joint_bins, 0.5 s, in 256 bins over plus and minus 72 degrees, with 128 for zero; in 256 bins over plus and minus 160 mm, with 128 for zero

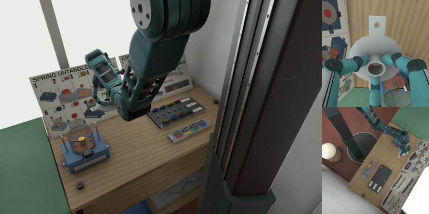R joints 57 23 83 -20 -71 -149, 318 -431 187, 0 -1 -100, -5 100 -1, 28, tips 0 -21 152, 20 11 152, -20 11 152. Torso joints 824. Base. Camera 107 386 759, -3 -80 -60, -100 4 0

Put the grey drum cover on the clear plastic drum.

101 120 152 115 103 146 22 128 128 128 128 128 128 128 128 128 128 128 128 128
